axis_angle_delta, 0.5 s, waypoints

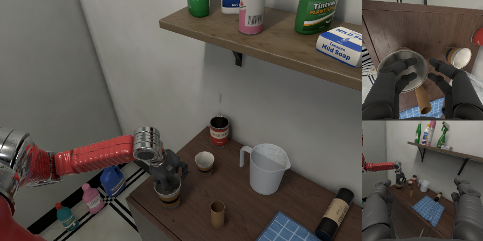R 372 -110 1304, 20 98 -7, 95 -18 26, 126, tips 18 -74 147, 18 74 147, -18 74 147, -18 -74 147. L 295 478 966, 24 20 -95, 72 62 31, 24, tips 18 20 147, 18 -19 147, -18 -20 147, -18 20 147. Camera 359 -85 1721, -3 75 -66, 100 -4 -9

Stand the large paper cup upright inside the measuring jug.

right position: 0.0 0.0 0.0
left position: 0.0 0.0 0.0; gripper: 0.5; thumb: 0.0 -1.1 0.0; index: 0.0 0.9 0.0; middle: 0.0 0.9 0.0; ring: 0.0 -0.9 0.0
